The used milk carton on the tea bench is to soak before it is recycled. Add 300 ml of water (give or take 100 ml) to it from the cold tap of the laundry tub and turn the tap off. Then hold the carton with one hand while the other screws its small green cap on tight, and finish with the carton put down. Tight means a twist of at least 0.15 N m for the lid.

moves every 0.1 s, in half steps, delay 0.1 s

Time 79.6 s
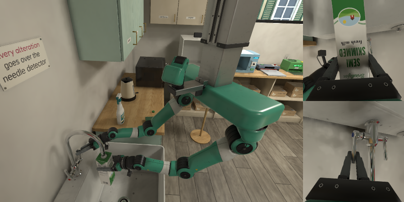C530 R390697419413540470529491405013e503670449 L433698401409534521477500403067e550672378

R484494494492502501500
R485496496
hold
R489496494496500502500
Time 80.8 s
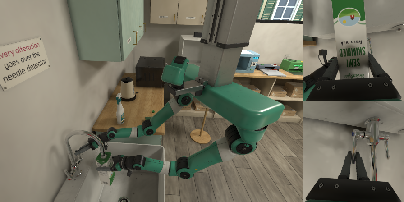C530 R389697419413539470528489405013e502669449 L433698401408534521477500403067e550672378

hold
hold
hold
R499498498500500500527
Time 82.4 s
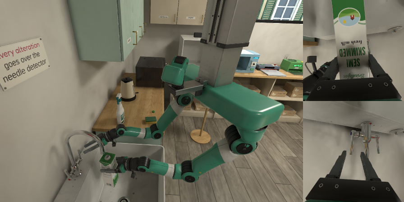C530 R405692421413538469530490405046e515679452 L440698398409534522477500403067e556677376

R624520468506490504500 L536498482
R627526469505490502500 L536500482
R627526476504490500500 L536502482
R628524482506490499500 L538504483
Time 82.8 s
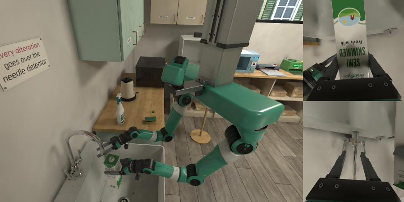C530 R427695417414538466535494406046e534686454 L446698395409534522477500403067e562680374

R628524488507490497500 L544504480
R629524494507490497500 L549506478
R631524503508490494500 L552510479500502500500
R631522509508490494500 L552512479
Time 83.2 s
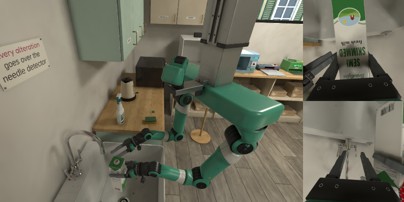C530 R449699415417541463539497408046e553689459 L454699392409534522477500403067e570684373

R615520512509490491500 L546510479
R591516512507492492500 L536508482
R557510509 L524504489
hold
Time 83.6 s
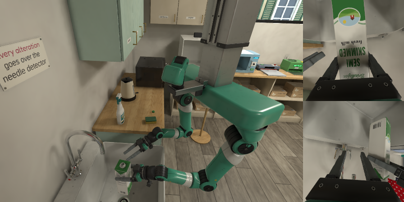C530 R468702418420546461544500410046e569687467 L462701389409534522476500403067e578687371

R509502500
hold
hold
hold
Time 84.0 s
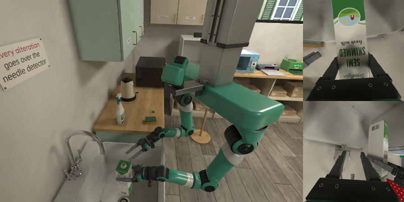C530 R470702418421547461544500410046e572686469 L463701388409534522476500403067e580687371

R500498500 L499498498
R498492501e500492500 L499492498e500492500
R498482501e500482500 L499482498e500482500
R498472501e500472500 L500470500e500472500
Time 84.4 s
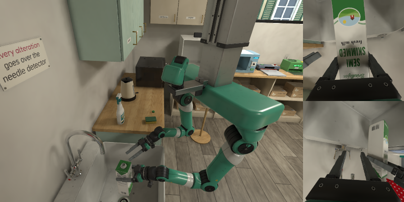C530 R470701418421547461544500410046e572686469 L463700388409534522476500403067e580687371

R500464500e500462500 L500462500e500462500
R500456500e500454500 L500454500e500454500
R500446500e498448501 L500444500e500448500
R499438498e497448499 L500436500e498446501
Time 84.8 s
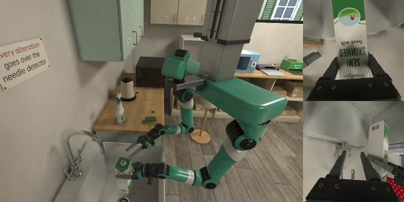C530 R470695418421547461544500410046e572680469 L463693388409534522476500403067e580681371

R499436498e497448499 L500434500e498448501
R499442498e497448499 L498440501e498448501
R500444500e500448500 L500444500e500448500
R500446500e500448500 L500446500e500448500
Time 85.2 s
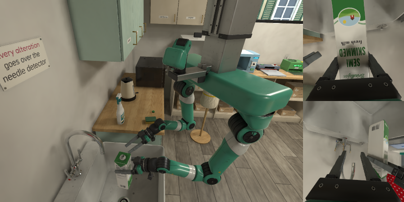C530 R470684418421547461544500410046e572671468 L463683388409534522476500403067e579672371

R500448500e500448500 L500448500e500448500
R500450500e500448500 L500448500e500448500
R500448500e500448500 L500446500e500448500
R500448500e500448500 L500446500e500448500
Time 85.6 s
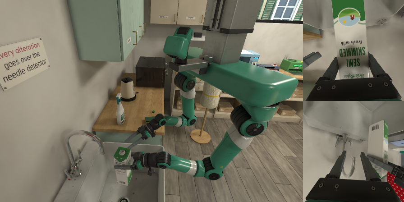C530 R470675418421547461544500410046e572662468 L463674388409534522476500403067e579663371

R500450500e500448500 L500450500e500448500
R498448501e500448500 L500448500e500448500
R500450500e500448500 L500448500e500448500
R500450500e500448500 L500448500e500448500
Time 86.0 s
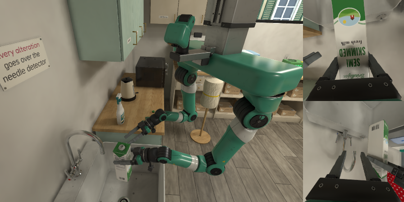C530 R470666418421547461544500410046e572653469 L463665388409534522476500403067e579654371

R500448500e500448500 L499446498e500448500
R500448500e500448500 L500446500e500448500
R498446501e500448500 L500444500e500448500
R500448500e500448500 L500448500e500448500
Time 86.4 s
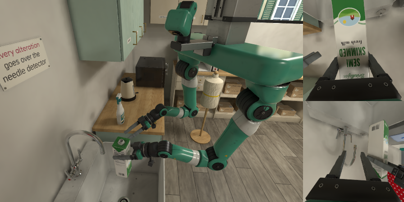C530 R470657418421547461544500410046e572644469 L463656388409534522476500403067e579645371

R500448500e500448500 L500446500e500448500
R500450500e500448500 L499450498e500448500
R500450500e500448500 L500448500e500448500
R500450500e500448500 L500448500e500448500
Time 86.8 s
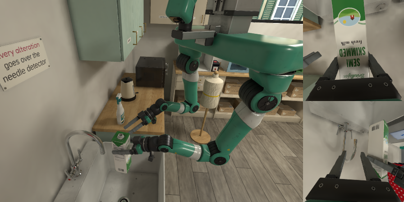C530 R470648418421547461544500410046e572635469 L463647388409534522476500403067e579636371

R500446500e500448500 L500444500e500448500
R500448500e500448500 L500448500e500448500
R498448501e500448500 L500448500e500448500
R498448501e500448500 L500446500e500448500
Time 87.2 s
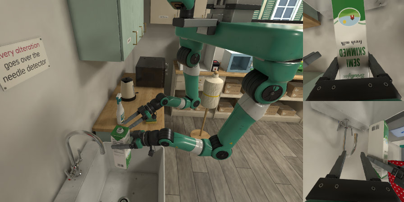C530 R470639418421547461544500410046e572626469 L463638388409534522476500403067e579627371

R500446500e500448500 L500446500e500448500
R499448498e498448501 L500446500e500448500
R499450498e500448500 L500450500e500448500
R500456500e501448502 L500454500e500448500
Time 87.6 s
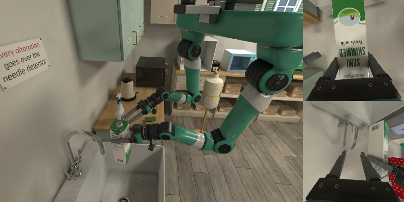C530 R470630418421547461544500410046e572617469 L463628388409534522476500403067e579618371

R500462500e503448503 L500462500e502450499
R500472500e503460501 L500470500e502462499
R500482500e501476502 L500480500e500476500
hold
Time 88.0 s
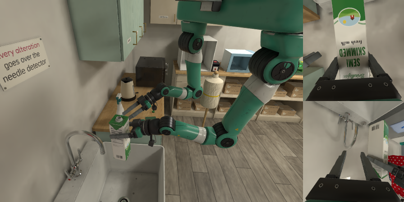C530 R470624418421547461544500410046e572608469 L463622388409534522476500403067e580609371

hold
hold
hold
B497497499
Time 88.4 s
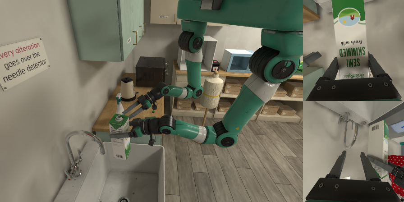C530 R470623418421547461544500410046e572607469 L463622388409534522476500403067e580608371

B491489497
B483478495
R499498503 B475468493
B467459490
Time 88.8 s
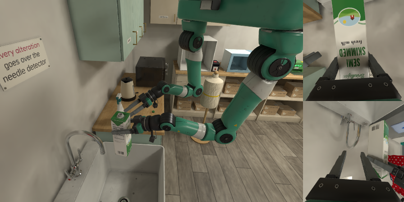C530 R472623426420547462543500410046e574607474 L464622396409534523475500403067e580608376

B461453488
B458449487
L500498500 B457447487
B457447487
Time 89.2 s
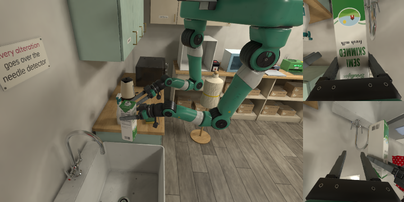C530 R478623453419547464541500409046e581607496 L469622424410534526472500404067e585608398

B459450488
B463455489
B469462491
B476470493
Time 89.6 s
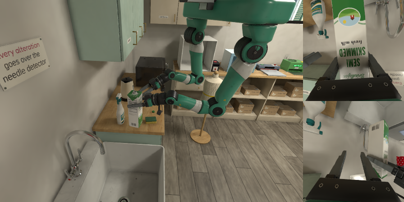C530 R485623481418547467538500407046e590607521 L476622452411534529469500405067e590608423

B484480495
B492491498
B497493498
B497485497
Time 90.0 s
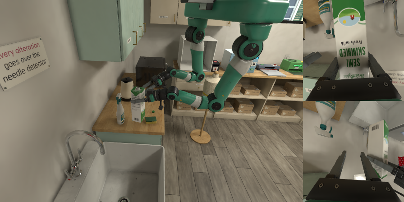C530 R488623491418547468537500407046e594607532 L478622462411534530468500405067e593608434

B494470494
B491457492
B488446490
B486439489
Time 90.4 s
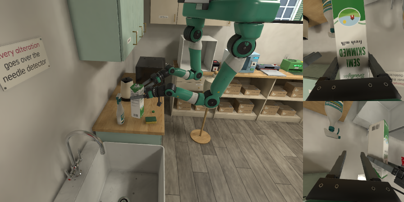C530 R486623505417547469535500406046e593607542 L476622476412534532466500406067e590608444

R501500502 B485434488
B485432487
B485433487
B486438488
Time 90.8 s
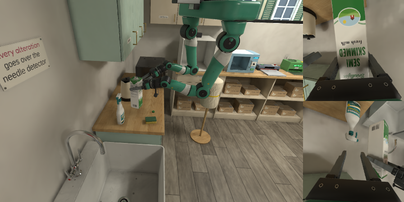C530 R483623535416547472532500405046e591607568 L472622507413534535463500407067e586608470

B487445490
B490455491
B492466493
B496479496
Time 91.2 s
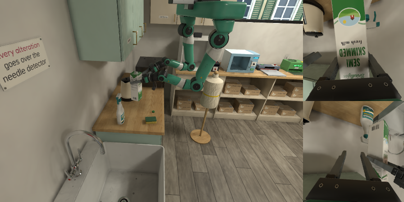C530 R482623560415547474529500404046e591607591 L470622532414534537460500408067e582608494

hold
hold
hold
hold
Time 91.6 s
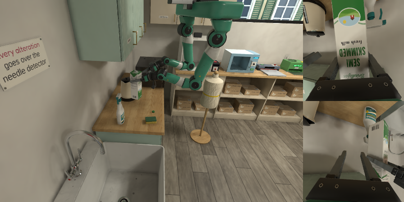C530 R481623564415547475529500404046e591607597 L469622536414534537460500408067e581608499

hold
R505526496502498495500
R509554491505496487500
R518592485507494477500
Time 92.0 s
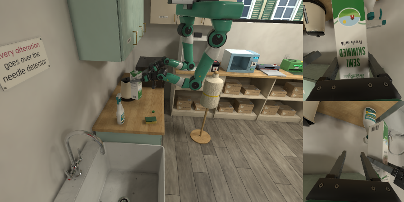C530 R482625564416548475529500404046e591607597 L469622536414534538460500408067e581608499

R525614482509492472500
R532630483509492467500
R537634485511492466500
R540634486513492466500
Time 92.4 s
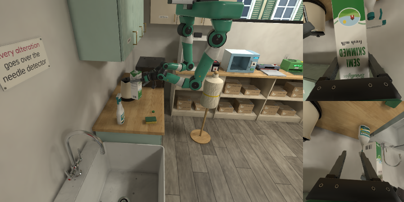C530 R486645561426563474533500406046e589607597 L469622536414534537460500408067e581608499

R544632487513490466500
R549630491513490466500
R552628494513490466500
R556628497515492465500
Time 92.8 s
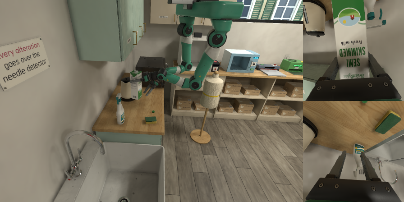C530 R494668559442578476538500408046e585608597 L469622536414534537460500408067e581608499

R561626499516492462500
R565622504518492461500
R567616507518490461500
R561594508516492467500
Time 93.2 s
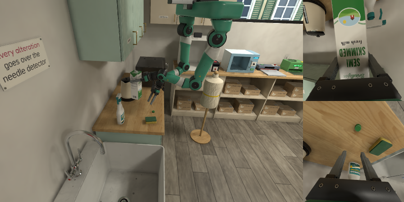C530 R504690559461591482543500410046e579609595 L469622536414534537460500408067e581608499

R547568507511494475500
R528536505507496486500
R512516503
R503504501501500497500
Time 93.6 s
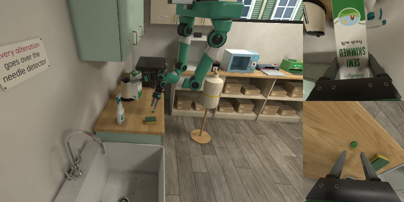C530 R512701560475596487546500411046e573610592 L469622536414534538460500408067e581608499

hold
hold
hold
hold
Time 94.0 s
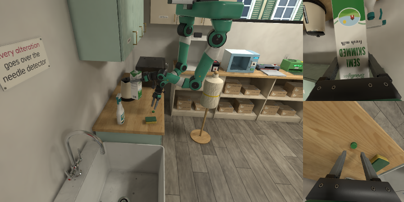C530 R512702560475596487546500411046e573610592 L469622536414534538460500408067e581608499

R499500498
hold
hold
R497500499
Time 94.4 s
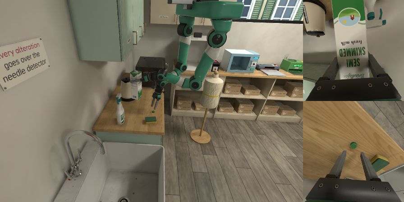C530 R512702560475596487546500411046e573610592 L469622536414534538460500408067e581608499

hold
hold
hold
R503510501502500495500
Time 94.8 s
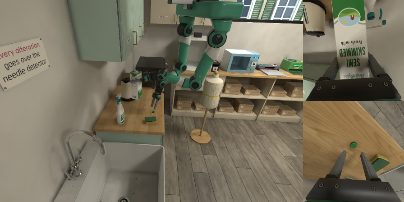C530 R512702560475596487546500411046e572610592 L469622536414534538460500408067e581608499

R503520503507500490500
R503536503510498482500
R505542502512498479500
R503544503514500474500
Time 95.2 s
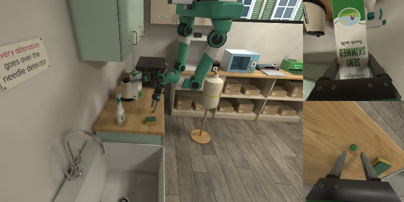C530 R512706560482598491546500411046e569610590 L469622536414534537460500408067e581608499

R503538501515500471500
R501528502513500475500
R500516500509500481500
hold
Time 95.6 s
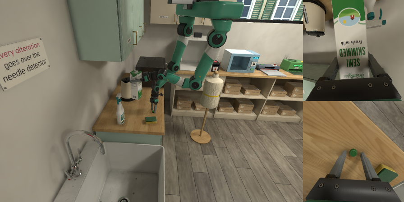C530 R513712560497600499547500412046e553608582 L469622536414534537460500408067e581608499

R500502500
hold
hold
hold
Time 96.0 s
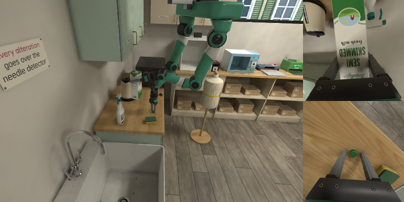C530 R513713560500600500546500411046e549606579 L469622536414534538460500408067e581608499

R500500500500500500492
hold
hold
hold
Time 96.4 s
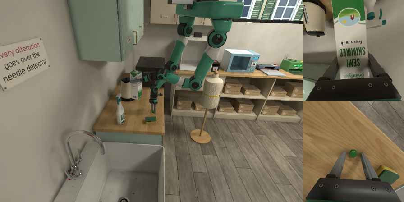C530 R513713560500600500546500411038e549606579 L469622536414534538460500408067e581608499

R500500500500500500492
hold
R500500500500500500492
hold
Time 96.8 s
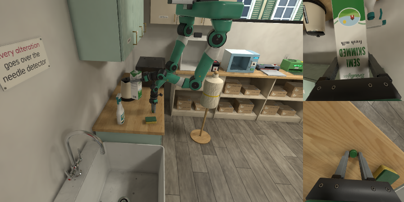C530 R513713560500600500546500411026e549606579 L469622536414534538460500408067e581608499

R500500500500500500492
hold
R500498500499500503500
R500492500496500506500
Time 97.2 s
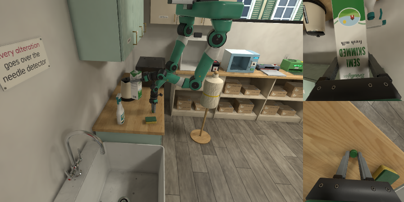C530 R513713560500600500546500411026e549606579 L469622536414534538460500408067e581608499

R500480500493496514500
R499466498489490525500
R500454491487472530500
R503450481491446533500
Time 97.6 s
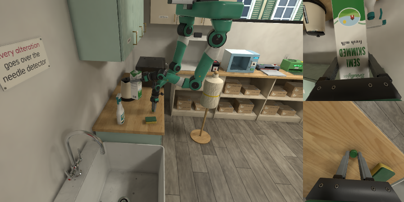C530 R513709560491600496549501413026e557609584 L469622536414534538460500408067e581608499

R500450471496424530500
R503452468502414530500
R505450467505410531500
R510448469508410532500
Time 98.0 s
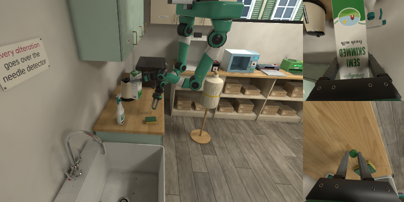C530 R513700556477596487580511441026e571610591 L469622536414534538460500408067e581608499

R511446471508410533500
R514444472511412534500
R516442473513412534500 L506510495496498502500
R519440474514414535500 L516528486488498508500
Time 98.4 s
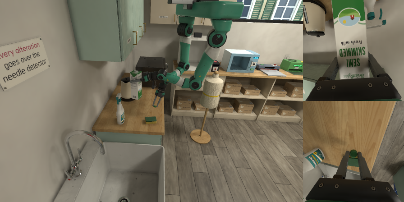C530 R516691551468592477595531491026e579609597 L469622536414534538460500408067e581608499

R520438476516414536500 L531556477480498514500
R521438478517414538500 L548578470469498518500
R522436477518416540500 L564592467463498521500
R523436479518416540500 L575596466457502522500
